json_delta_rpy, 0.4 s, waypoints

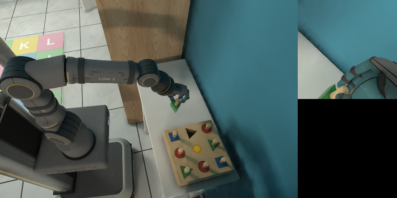R 480 54 134, 0 0 -100, 100 5 0, 8, tips 13 29 104, 21 49 106, 5 49 105. Base. Camera 355 -315 725, 3 55 -84, 100 -10 -3

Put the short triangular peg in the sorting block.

{"arm": {"position": {"x": 36.5, "y": -96.7, "z": 1.3}, "rotation": {"roll": -0.1, "pitch": 0.0, "yaw": -11.7}, "grip": 0.00, "thumb": {"thumb_x": 1.3, "thumb_y": 10.6, "thumb_z": -3.6}, "index": {"index_x": -1.8, "index_y": -6.7, "index_z": -2.6}, "middle": {"middle_x": -0.1, "middle_y": -4.4, "middle_z": -2.0}}, "base": {"forward": -0.1, "left": 0.0, "turn_left": 0.0}}
